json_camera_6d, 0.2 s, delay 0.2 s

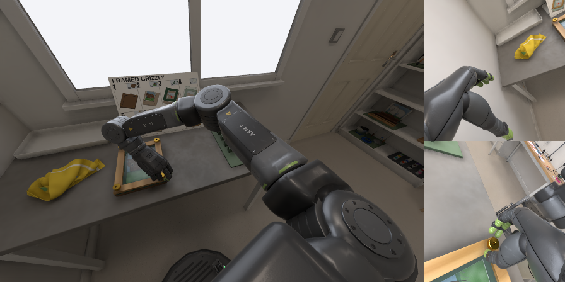R -195 129 554, -6 70 71, 89 35 -28, 32, tips 14 24 125, 24 70 125, 6 70 126, -10 40 63, -22 40 56. L -490 197 36, -6 71 71, 59 60 -55, 96, tips 15 12 123, 21 -106 124, 4 -106 125, -13 -107 122, -28 -104 102. Base. Head -36 41. Camera 542, 6 -71 -71
{"right": {"position": [-0.195, 0.129, 0.554], "rotation": [0.448, -0.616, 0.647, 0.892, 0.354, -0.281], "gripper": 0.032, "thumb": [0.014, 0.024, 0.125], "index": [0.024, 0.070, 0.125], "middle": [0.006, 0.070, 0.126], "ring": [-0.010, 0.040, 0.063], "little": [-0.022, 0.040, 0.056]}, "left": {"position": [-0.490, 0.197, 0.036], "rotation": [0.808, -0.383, 0.448, 0.586, 0.597, -0.548], "gripper": 0.096, "thumb": [0.015, 0.012, 0.123], "index": [0.021, -0.106, 0.124], "middle": [0.004, -0.106, 0.125], "ring": [-0.013, -0.107, 0.122], "little": [-0.028, -0.104, 0.102]}, "base": [0.000, 0.000, 0.000], "head": [-0.630, 0.707]}

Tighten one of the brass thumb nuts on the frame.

{"right": {"position": [-0.198, 0.133, 0.551], "rotation": [0.270, -0.673, 0.688, 0.961, 0.229, -0.153], "gripper": 0.031, "thumb": [0.014, 0.024, 0.125], "index": [0.024, 0.070, 0.125], "middle": [0.006, 0.071, 0.126], "ring": [-0.010, 0.040, 0.066], "little": [-0.022, 0.040, 0.058]}, "left": {"position": [-0.490, 0.197, 0.036], "rotation": [0.808, -0.382, 0.449, 0.586, 0.597, -0.547], "gripper": 0.096, "thumb": [0.015, 0.012, 0.123], "index": [0.021, -0.106, 0.124], "middle": [0.004, -0.106, 0.125], "ring": [-0.013, -0.107, 0.122], "little": [-0.028, -0.104, 0.102]}, "base": [0.000, 0.000, 0.000], "head": [-0.630, 0.707]}
